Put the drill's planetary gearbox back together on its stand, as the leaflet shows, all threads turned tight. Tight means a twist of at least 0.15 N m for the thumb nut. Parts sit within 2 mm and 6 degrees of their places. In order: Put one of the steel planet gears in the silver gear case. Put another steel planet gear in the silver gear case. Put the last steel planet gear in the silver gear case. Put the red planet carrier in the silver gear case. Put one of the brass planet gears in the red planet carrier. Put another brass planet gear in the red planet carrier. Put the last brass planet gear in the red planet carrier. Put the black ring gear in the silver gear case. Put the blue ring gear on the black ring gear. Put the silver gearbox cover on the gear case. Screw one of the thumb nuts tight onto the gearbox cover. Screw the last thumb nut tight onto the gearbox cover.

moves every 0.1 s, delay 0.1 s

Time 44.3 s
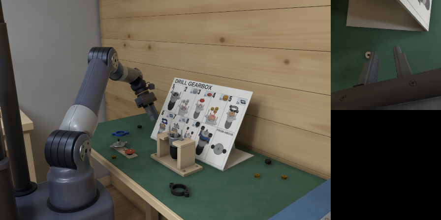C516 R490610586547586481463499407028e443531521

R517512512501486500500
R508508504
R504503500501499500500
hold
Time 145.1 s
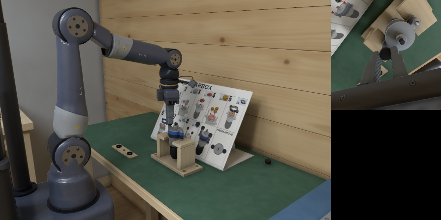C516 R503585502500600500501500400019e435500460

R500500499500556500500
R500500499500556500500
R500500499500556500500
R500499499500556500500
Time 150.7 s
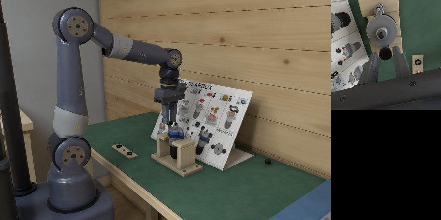C516 R503585502500600500446500416026e435500460

R500499500500444499500
R500499500500444499500
R500500499500452500474
R500500499500490500500
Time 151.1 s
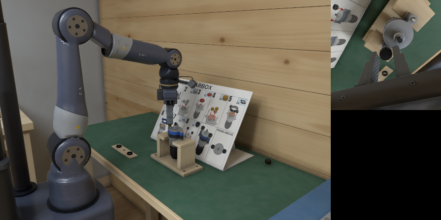C516 R503585502500600500515500401026e435500459

R500500499500533500500
R500499499500553500500
R500499499500556500500
R500499499500556500500
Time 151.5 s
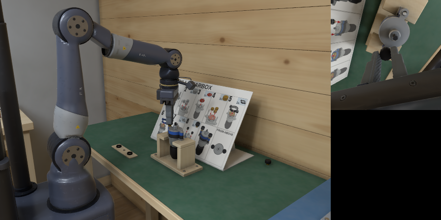C516 R503585502500600500470500405020e435500460

R500499499500556500500
R500499499500555500500
R500499499500555500500
R500499499500556500500
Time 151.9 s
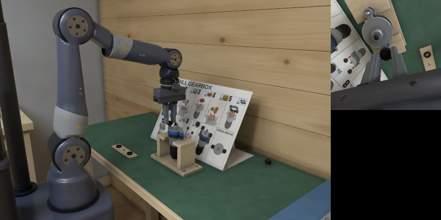C516 R503585502500600500405500468020e435500460

R500499499500556500500
R500499499500555500500
R500499499500556500500
R500499499500555500500
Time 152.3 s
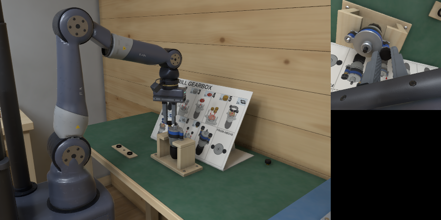C516 R503585502500600500413500549020e435500460

R500499499500556500500
R500499499500555500500
R500499499500556500500
R500499499500556500500
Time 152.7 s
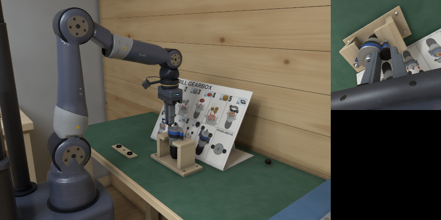C516 R503585502500600500479500598020e435500460

R500499499500555500500
R500499499500557500500
R500499499500555500500
R500499499500556500500
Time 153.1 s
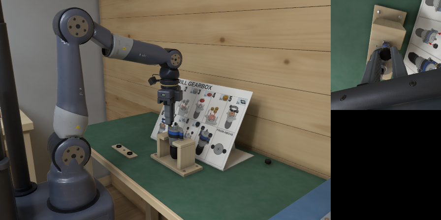C516 R503585502500600500558500582020e435500460

R500499499500556500500
R500499499500555500500
R500499499500555500500
R500499499500555500500
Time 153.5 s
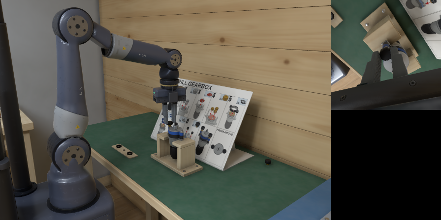C516 R503585502500600500599500511020e435500459

R500499499500555501500
R500499499500555501500
R500499499500553501500
R500499499500533500500
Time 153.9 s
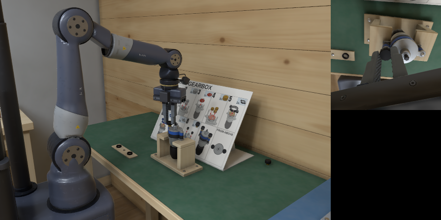C516 R503585502500600500576500435020e435500460

R500499499500511500500
hold
hold
R500499499500500500510
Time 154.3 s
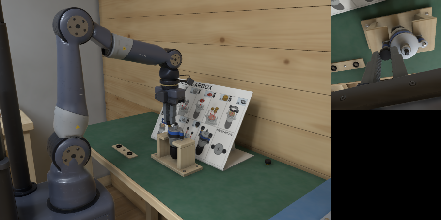C516 R503585502500600500569500428020e435500460

R499499499500496500506
R499499499500476500500
R500500499500456500500
R500500500500447500500
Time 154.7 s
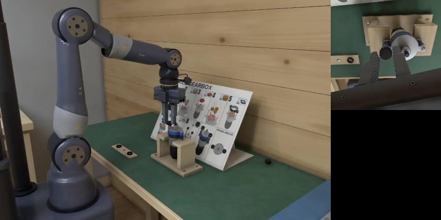C516 R503585502500600500590500456026e435500459

R500500500500445500500
R500500500500444500500
R500500499500444500500
R500499499500444500500
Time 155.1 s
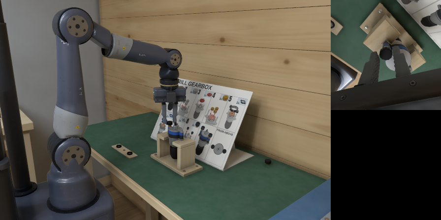C516 R503585502500600500593500537026e435500460

R500499499500444500500
R500500500500444500500
R500500500500445500500
R500500500500444500500
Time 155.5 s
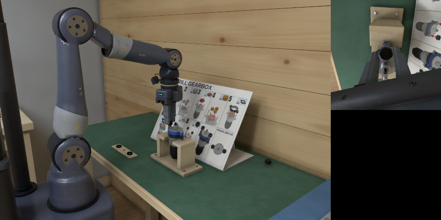C516 R503585502500600500535500594026e435500460

R500499499500445500500
R500499499500445500500
R500500500500445500500
R500500500500444500500
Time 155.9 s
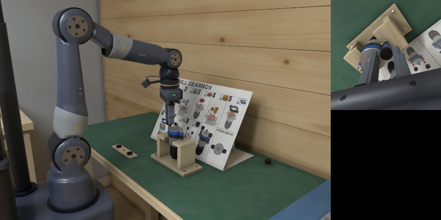C516 R503585502500600500454500589026e435500460

R500500499500444500500
R500499499500445500500
R500499500500445500500
R500500500500445500500
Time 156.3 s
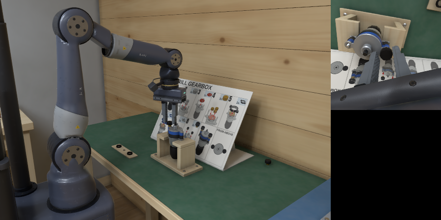C516 R503585502500600500403500525026e435500460

R500500499500445499500
R500500499500444499500
R499499500500444500500
R500500500500445500500
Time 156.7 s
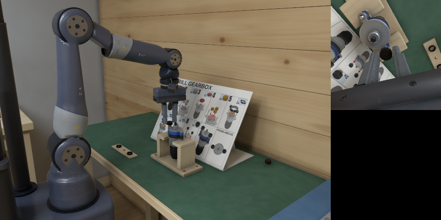C516 R503585502500600500417500445026e435500460

R500500499500445500500
R500500499500445500500
R500500500500444500500
R500500500500444500500
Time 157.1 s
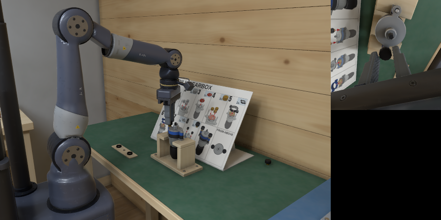C516 R503585502500600500474500403026e435500460

R500499499500451500474
R500499499500489500500
R500499500500532500500
R500500499500550500500
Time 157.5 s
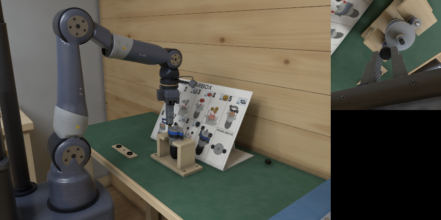C516 R503585502500600500502500400020e435500460

R500500499500553500500
R500500499500554500500
R500500499500554500500
R500500499500554500500
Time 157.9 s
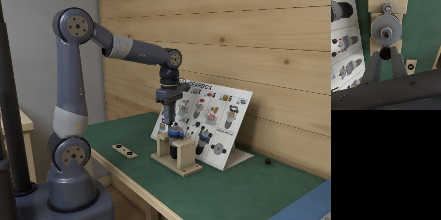C516 R503585502500600500430500429020e435500460

R500500499500554500500
R500500499499554500500
R500500499499554500500
R500500499500553500500
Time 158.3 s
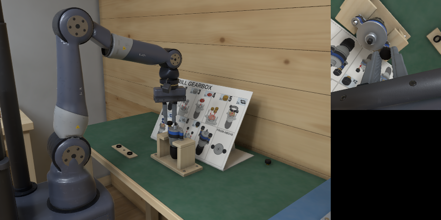C516 R503585502500600500400500502020e435500460

R500499499500554500500
R500499499500554500500
R499499499500554500500
R499499499500554500500
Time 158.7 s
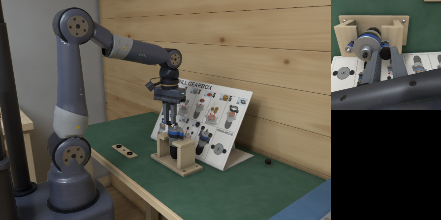C516 R503585502500600499432501573020e435500460

R500500499501555500500
R500500499500555500500
R500500499500551500500
R501500499500533500500
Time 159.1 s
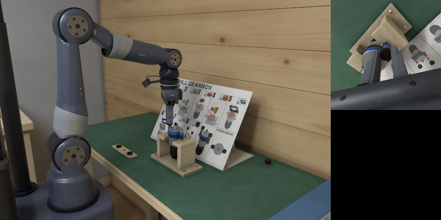C516 R502585502500600500503500600020e435500460

hold
hold
hold
R500500499500501500510
R500500499500501500505
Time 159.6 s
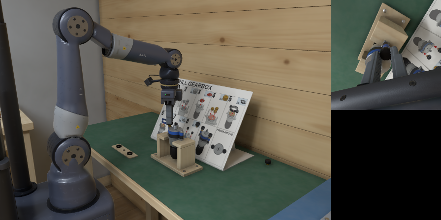C516 R503585502500600500514500599019e435500460

hold
hold
hold
hold
R500495499
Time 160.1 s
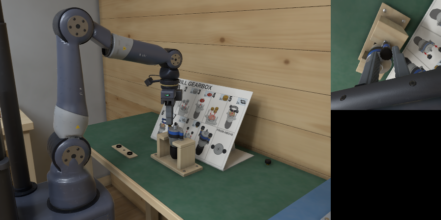C516 R503585502500600500515500599024e435500460

R502491498500501500500
R506487495500506501500
R512486491501511502511
R519488486501517503500
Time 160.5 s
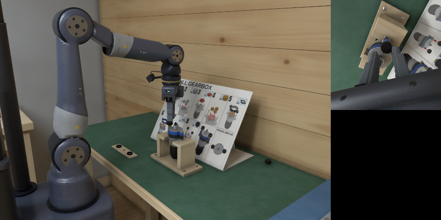C516 R504581500499600500521500598024e435500459

R525492482501522504500
R529496481502524505500
R530498481503524505500
R531501482503524504500
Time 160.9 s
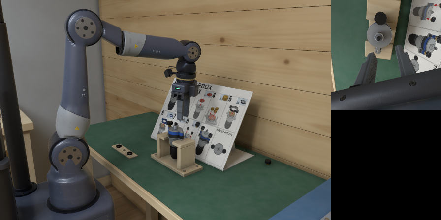C516 R516578493493600504551500586035e442501460

R534503483503525504500
R535505484504525504500
R536506485504524503500
R538508487504524503500
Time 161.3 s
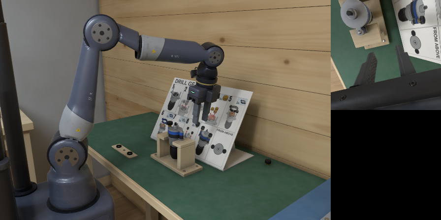C516 R532580485490598514582500558035e458505460

R540511488505524503500
R542513489506524502500
R543514491506524501500
R544516494506524501500
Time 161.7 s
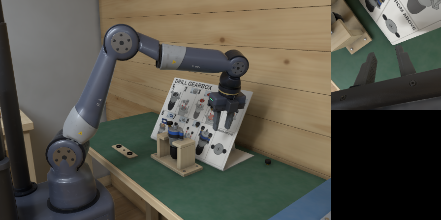C516 R551586480493596526597501524035e473513458

R545518497507524500500
R547521500507524499500
R546522504507523499500
R545524510508522499500
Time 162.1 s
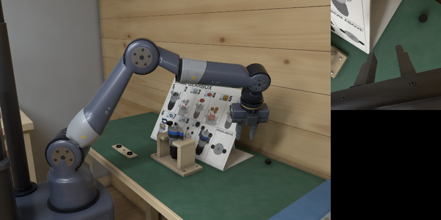C516 R571594480504593536599501489035e486523456

R544526514507521498500
R539526520506519497500
R535525524506518496500
R527523523506514497500
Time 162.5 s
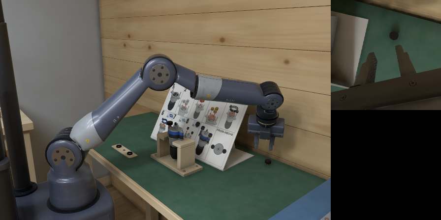C516 R589606488518589542592501460035e496534458

R518520519504510497500
R509514512502505498500
R503508507501502499500
R500503502
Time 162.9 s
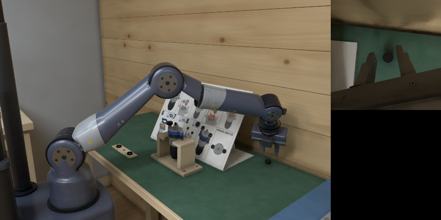C516 R594613494524587544587501451035e500539460

hold
hold
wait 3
R498499500
hold
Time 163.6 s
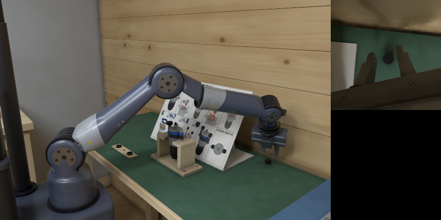C516 R594613494524587544587501451035e500538460

hold
hold
R499502500
R498506499
R498510499
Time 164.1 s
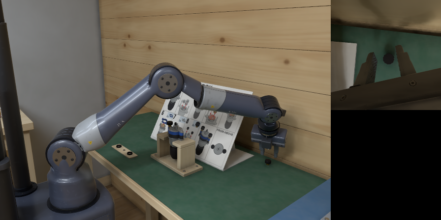C516 R594615494524587544587501451035e500538460

R498511499
R498509499
R499504499
R499501499
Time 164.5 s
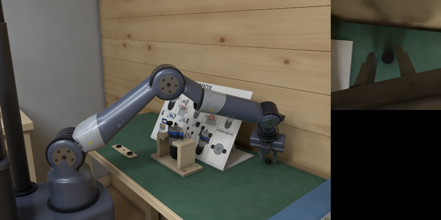C516 R594619493524587544587501451035e500539460

hold
hold
R500498500500500499465
hold
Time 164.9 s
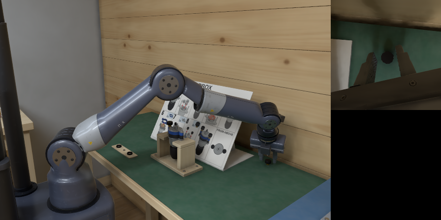C516 R594619493524587544587500451035e500539460

R499499500
hold
hold
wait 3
R499496500
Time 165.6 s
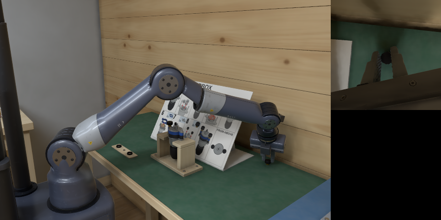C516 R594619493525586544587500451020e500539460

R497493499
R492489494500498500500
R485488489500494500500
R476489484500485500500
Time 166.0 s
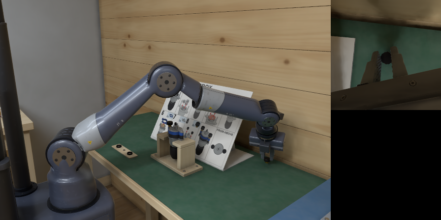C516 R591615491523586545589500455020e498536459

R469493481500475500500
R468494481500467501500
R468494483500462501500
R469494484500460500500
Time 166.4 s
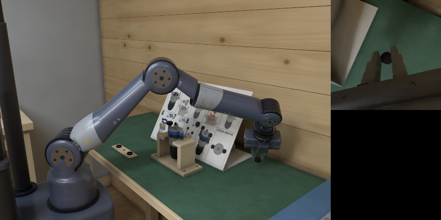C516 R577612484501587550600500499020e497534454

R468493483500459500500
R468492484500459501500
R468492484500460501500
R468492485499460500500
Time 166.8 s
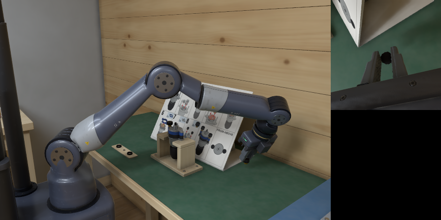C516 R564609476472586542583500556020e499537453

R469490486499460500500
R470489486500459500500
R471489486500460501500
R470488487499459500500
